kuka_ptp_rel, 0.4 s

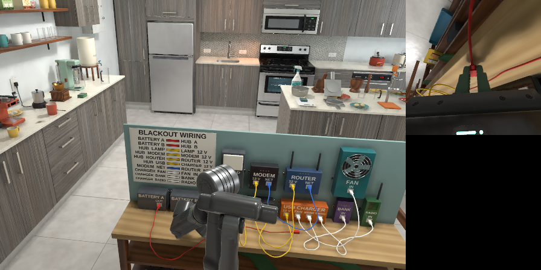R joints -46 15 122 -43 55 123, 390 93 29, 37 -42 -83, 75 67 0, 12. Torso joints 313. Base. Camera -682 6 983, 91 10 -40, 12 -99 2

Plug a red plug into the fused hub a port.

PTP_REL {A1 4.50, A2 -4.53, A3 -2.12, A4 -0.24, A5 -4.53, A6 -17.96}
GRIP(0.0)
